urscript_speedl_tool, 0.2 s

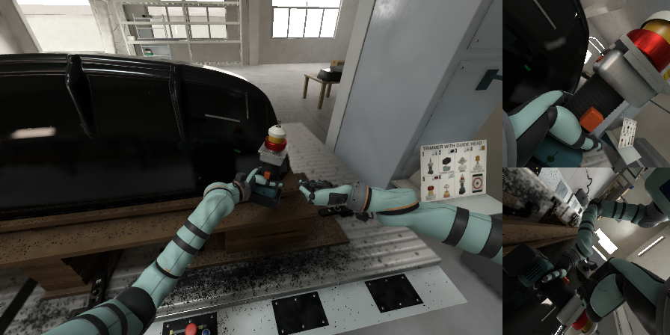R 130 316 395, -48 4 88, -88 0 -48, 0, tips 18 37 67, 15 40 105, 5 36 63. L 84 368 479, 99 11 6, 7 -2 -100, 20, tips 7 -12 106, 21 -47 99, 4 -42 98. Base. Head 11 34. Camera 850, 0 57 82, 100 0 0

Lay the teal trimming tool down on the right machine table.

speedl(in_tool([-0.022, -0.100, -0.120, 0.00, 0.17, -0.02]), a=5) # right
rq_move(255) # right
set_thumb([0.000, 0.000, 0.000]) # right
set_index([0.000, 0.000, 0.000]) # right
set_middle([0.000, 0.000, 0.000]) # right
speedl(in_tool([-0.188, 0.059, -0.129, 0.22, -0.67, 0.10]), a=5) # left
rq_move(238) # left
set_thumb([0.000, 0.000, 0.000]) # left
set_index([0.000, 0.000, 0.000]) # left
set_middle([0.000, 0.000, 0.000]) # left
set_base([0.000, 0.000, 0.00])
set_head([0.00, 0.00])
